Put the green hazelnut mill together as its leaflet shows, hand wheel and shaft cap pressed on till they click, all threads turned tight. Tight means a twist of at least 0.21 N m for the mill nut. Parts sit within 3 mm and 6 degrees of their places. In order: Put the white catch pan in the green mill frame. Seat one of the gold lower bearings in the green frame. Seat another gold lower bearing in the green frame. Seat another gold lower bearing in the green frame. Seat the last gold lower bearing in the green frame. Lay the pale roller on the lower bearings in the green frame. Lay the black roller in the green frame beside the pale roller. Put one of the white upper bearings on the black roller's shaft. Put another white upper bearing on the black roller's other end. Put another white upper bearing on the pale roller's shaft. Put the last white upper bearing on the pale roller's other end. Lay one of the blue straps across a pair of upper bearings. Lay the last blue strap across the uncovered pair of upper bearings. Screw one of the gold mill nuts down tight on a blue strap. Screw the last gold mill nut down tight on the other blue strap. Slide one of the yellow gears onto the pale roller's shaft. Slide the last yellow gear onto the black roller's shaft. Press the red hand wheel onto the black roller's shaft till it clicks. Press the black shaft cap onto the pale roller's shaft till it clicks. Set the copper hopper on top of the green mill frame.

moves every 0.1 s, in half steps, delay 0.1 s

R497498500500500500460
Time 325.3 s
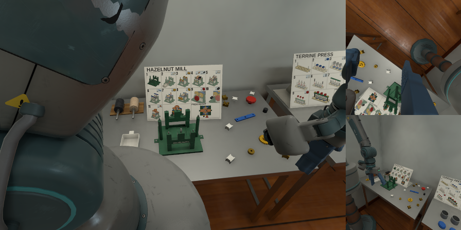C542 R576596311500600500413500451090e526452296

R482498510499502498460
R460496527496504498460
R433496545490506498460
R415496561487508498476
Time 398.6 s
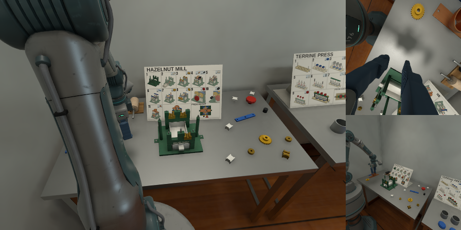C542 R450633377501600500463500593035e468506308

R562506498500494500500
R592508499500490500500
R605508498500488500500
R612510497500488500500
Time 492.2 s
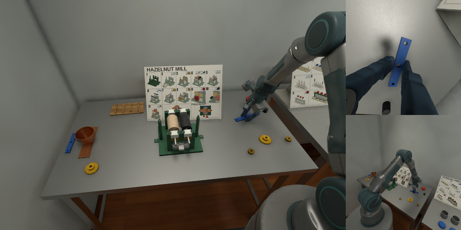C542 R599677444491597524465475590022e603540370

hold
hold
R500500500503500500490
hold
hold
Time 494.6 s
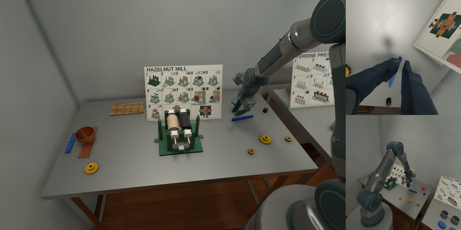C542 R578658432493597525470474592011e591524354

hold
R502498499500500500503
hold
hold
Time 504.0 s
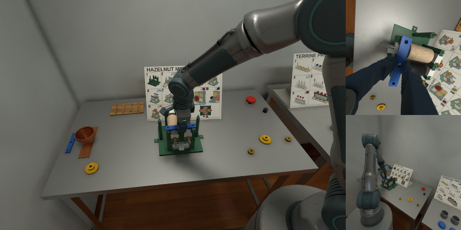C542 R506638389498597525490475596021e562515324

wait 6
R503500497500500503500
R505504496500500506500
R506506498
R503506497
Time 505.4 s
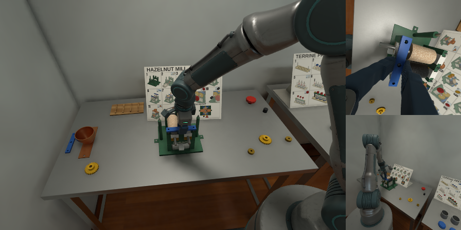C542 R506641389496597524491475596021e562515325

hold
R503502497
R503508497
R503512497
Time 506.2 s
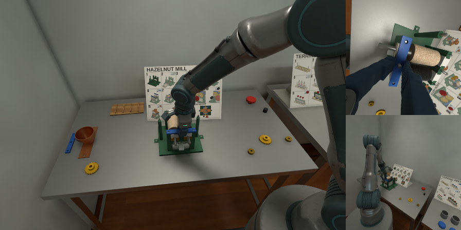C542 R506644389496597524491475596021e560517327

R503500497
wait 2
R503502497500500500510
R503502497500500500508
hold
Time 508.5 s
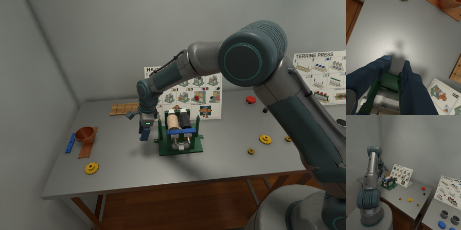C542 R461653392475597502476491597029e539538340

hold
hold
B500503500
B500512500
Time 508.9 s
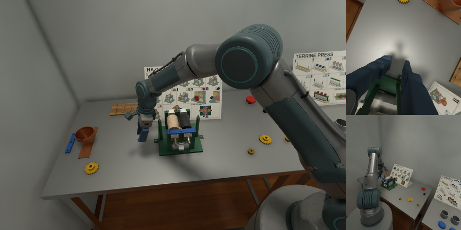C542 R460654391474597501475492596029e538539340

B500524499
R497500497 B500537499
B500548498
B500557498
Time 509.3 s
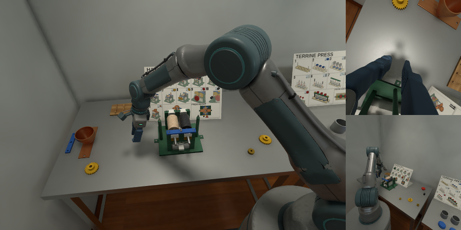C542 R451654391474596501475492596029e529539339

B500563498
B500566498
B501566498
B501564498
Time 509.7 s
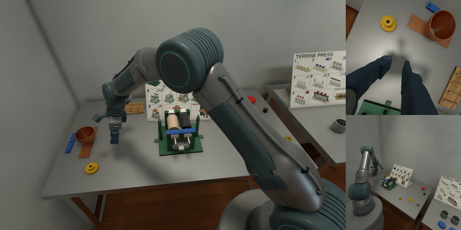C542 R426654389474597502476492597029e504539337

B500559499
B500551499
B500540499
B500529499
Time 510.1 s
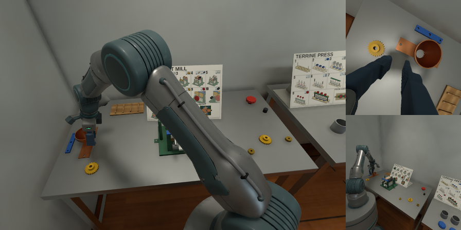C542 R400654387474597502476492597029e477539334

B500516499
hold
hold
hold
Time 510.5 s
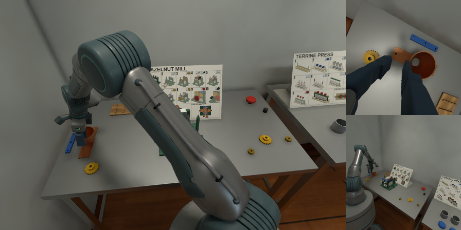C542 R395654387474597502476492597029e473539334

hold
hold
hold
hold
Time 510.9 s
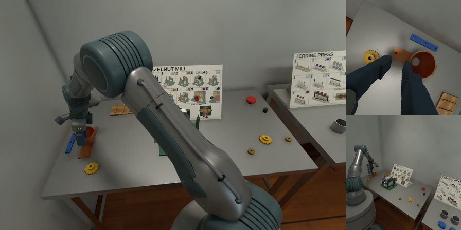C542 R395654387474597502476492597029e473539334

R473500497495496504497
R439506495492492509500
R411514493489490512500
R400518492489488515500
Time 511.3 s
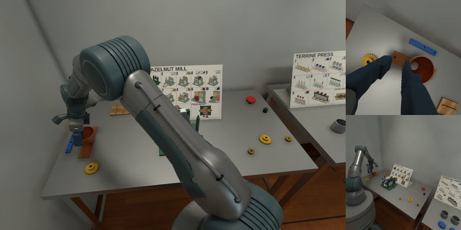C542 R386655386471596497473495596026e468547337

R400526495489488515500
R409532500491490514500
R435530511492494509500
R463520519495496507500
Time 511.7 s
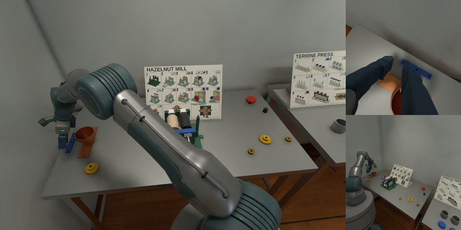C542 R368661385464593488466499594026e460561340

R485508516
R495500507
hold
hold
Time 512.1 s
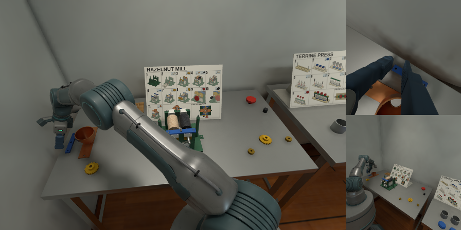C542 R363664389462591485465501594026e457571343

R506516500503500500500
R508534501
R510544499502500499500
R507536499502502499500
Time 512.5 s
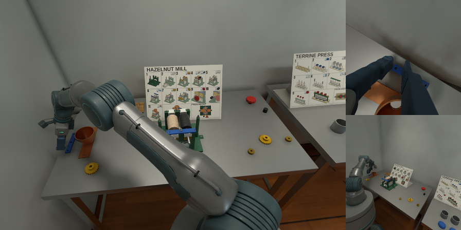C542 R363669389462592486465500594026e457573344

R504528499
R503518497
hold
R503504497
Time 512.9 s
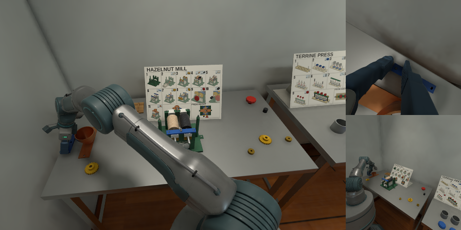C542 R364674389463592487465499594026e456575344

hold
hold
R509504476
R514504456
R518504439
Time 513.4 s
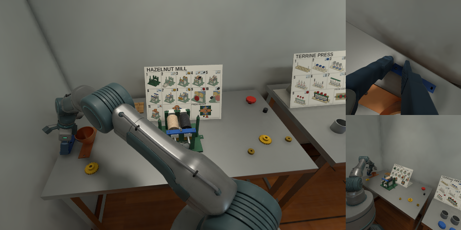C542 R365674385462592487465499594026e456571342

R518506439
R518506439
R518506439
R518506439
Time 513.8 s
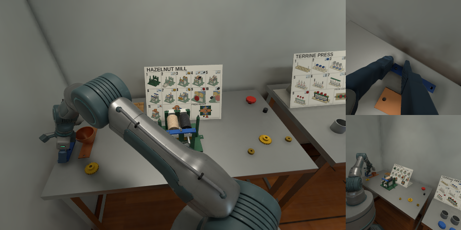C542 R368674374462592488466498594026e457562337

R518506439
R520506437
R520506437
R520506437
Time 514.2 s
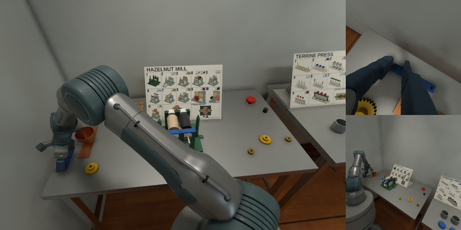C542 R371674364462592488466498594026e458556333

R518508439
R519508440
R522508440
R533508447
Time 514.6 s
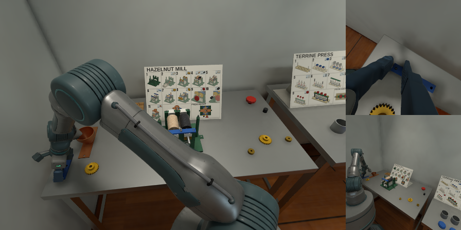C542 R374674353462592488466498594026e458550327

R543508455
R545508463
R542508469
R528508481
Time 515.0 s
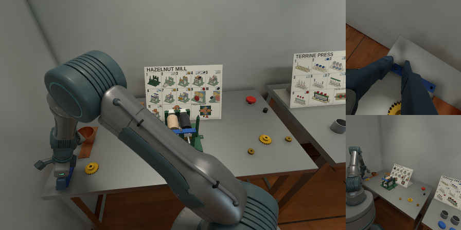C542 R382674345462592488466498594026e461543323

hold
hold
R506508495
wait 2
R507490496502494499500
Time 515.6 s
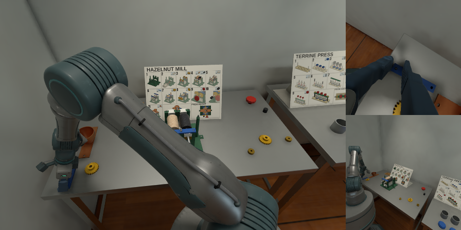C542 R383674344462592487465499594026e462543323

R506472498504486499500
R503464503513466499500
R504470507520448498500
R504480510526436499500
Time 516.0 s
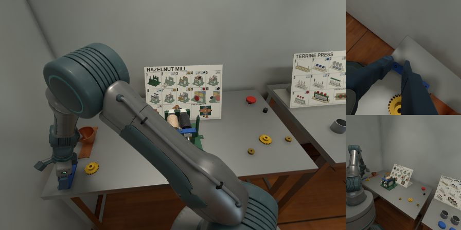C542 R384670344465593487450493586026e463540322

R503484513527432500500
R503486513527430500500
R503484513528430499500
R504486510528430499500
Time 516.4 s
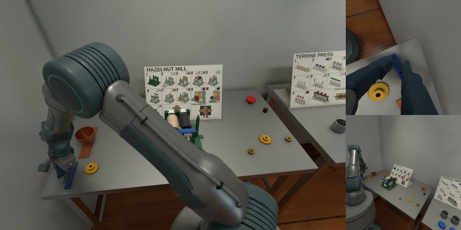C542 R384667347472595489415480549026e463540321

R502486511527432500500
R500488516524438500500
R497492518521446500500
R494500521516464500500
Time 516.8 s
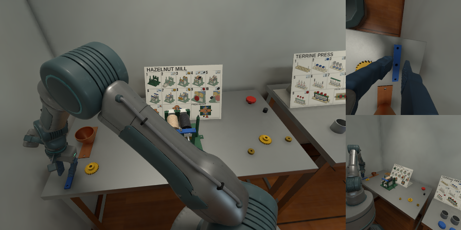C542 R384665351476597495403476500026e463540320

R490506522508484501500
R493504517
hold
R502498499500500500500
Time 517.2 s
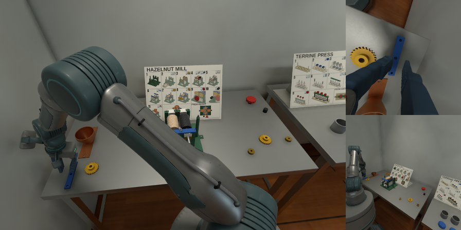C542 R382666355476597498404476487026e462542322

hold
hold
hold
R503522497
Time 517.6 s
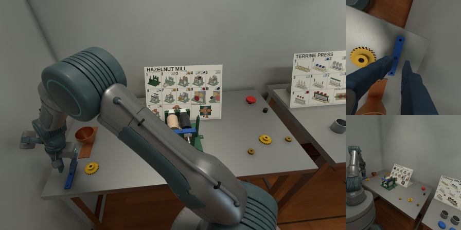C542 R382666355476597497404476487026e461542322

R503548497498498501500
R502558499
R503546500501500502500
R504524499
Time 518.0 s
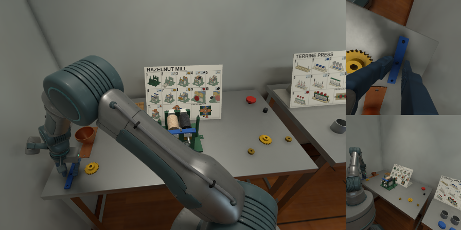C542 R381676355476597496404476486026e459547324

hold
R503504497
hold
R502504496500500500497
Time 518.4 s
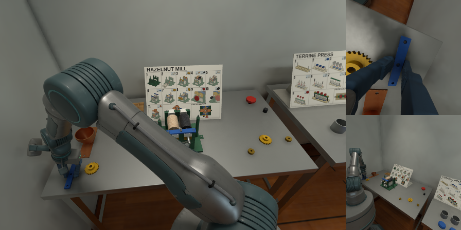C542 R382677355476597497404476486024e458548324

hold
hold
R503504497
hold
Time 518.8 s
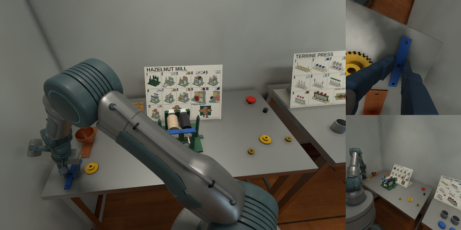C542 R382677355477597497404476486021e458549324

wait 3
R500502497500500503490
hold
R500502497498500501491
hold
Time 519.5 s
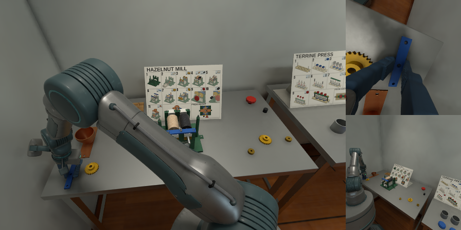C542 R382677355476597497404476486021e458549324

hold
hold
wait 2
R500490497
R500476497
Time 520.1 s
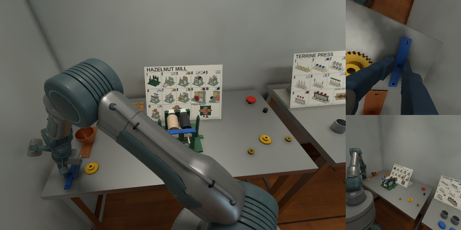C542 R382677355476597497404476486021e458549324

R503454495
R512440492501498502500
R536438495500492500500
R562446504500482500500
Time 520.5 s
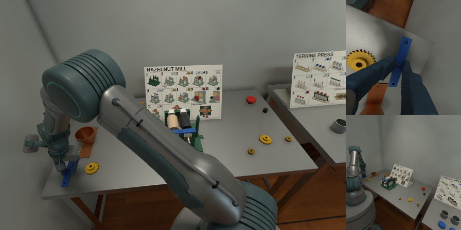C542 R383669354475597497404475485021e461544322

R584454522500474500500
R591460540500468500500
R595460550499466498500
R594460553499464498500
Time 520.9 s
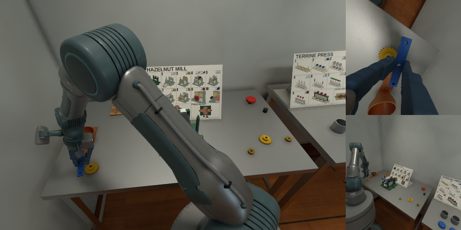C542 R402659361476597492410475464021e474532326

R596460551500464497500
R596462551500464497500
R596460551500466500500
R597460553500466500500
